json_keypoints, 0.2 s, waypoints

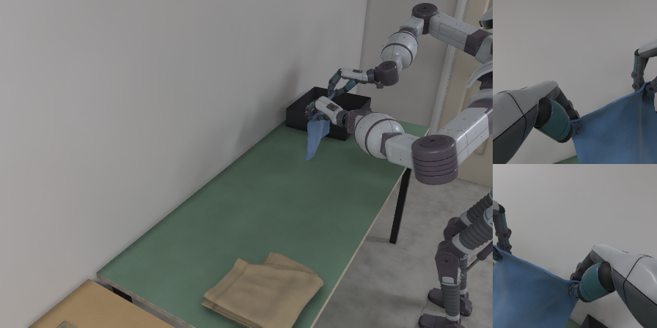R 707 75 1143, 58 19 -79, 78 15 61, 0, tips 23 51 154, 32 65 155, 8 62 155. L 697 285 1119, 65 -37 -67, -73 -4 -69, 0, tips 20 -47 153, 30 -63 155, 4 -61 154. Base. Camera 28 1832 1905, 47 -71 -52, -84 -54 -2
{"right": {"points": [637.1, 52.2, 1237.7, 699.1, 73.4, 1136.6, 714.6, 76.4, 1148.7], "thumb": [22.9, 50.7, 154.1], "index": [31.8, 64.5, 155.1], "middle": [8.3, 62.0, 155.5]}, "left": {"points": [619.0, 328.4, 1199.1, 689.4, 284.1, 1112.0, 704.0, 284.9, 1125.7], "thumb": [20.4, -47.3, 153.3], "index": [29.8, -63.1, 155.1], "middle": [3.8, -60.6, 153.5]}, "base": [0.0, 0.0, 0.000]}

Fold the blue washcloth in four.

{"right": {"points": [634.6, 48.8, 1231.7, 698.5, 73.9, 1132.7, 713.7, 76.9, 1145.3], "thumb": [26.0, 89.8, 135.0], "index": [28.0, 39.8, 142.8], "middle": [7.0, 48.0, 147.0]}, "left": {"points": [620.0, 329.7, 1203.6, 689.0, 286.7, 1114.8, 703.6, 286.6, 1128.4], "thumb": [25.8, -84.4, 136.1], "index": [28.3, -36.6, 142.2], "middle": [6.7, -50.0, 147.4]}, "base": [0.0, -0.1, 0.000]}
